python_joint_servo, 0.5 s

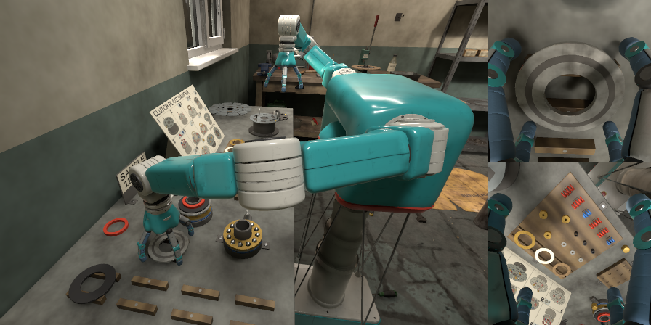R joints 91 87 -45 130 128 -106 -18, 280 -292 1152, 0 0 -100, 0 100 0, 126, tips 0 -72 123, 71 0 123, 0 71 123, -71 0 123. L joints 88 53 -100 70 -74 69 -104, 563 326 875, -1 1 -100, -69 -72 0, 115, tips 0 65 124, 64 0 124, 0 -64 124, -64 0 124. Torso joints 430. Camera 318 713 1366, 11 -85 -51, -99 -13 1
right.servo_j([1.587, 1.526, -0.787, 2.273, 2.230, -1.852, -0.308])
right.gripper.move(0.126)
right.move_thumb(0.000, -0.072, 0.123)
right.move_index(0.071, 0.000, 0.123)
right.move_middle(0.000, 0.071, 0.123)
right.move_ring(-0.071, 0.000, 0.123)
left.servo_j([1.527, 0.930, -1.745, 1.224, -1.289, 1.198, -1.811])
left.gripper.move(0.115)
left.move_thumb(0.000, 0.065, 0.124)
left.move_index(0.064, 0.000, 0.124)
left.move_middle(0.000, -0.064, 0.124)
left.move_ring(-0.064, 0.000, 0.124)
torso.move(0.430)

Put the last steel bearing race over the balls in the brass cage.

left.servo_j([1.524, 0.929, -1.745, 1.220, -1.290, 1.194, -1.813])
left.gripper.move(0.097)
left.move_thumb(0.000, 0.053, 0.123)
left.move_index(0.052, 0.000, 0.123)
left.move_middle(0.000, -0.052, 0.123)
left.move_ring(-0.052, 0.000, 0.123)
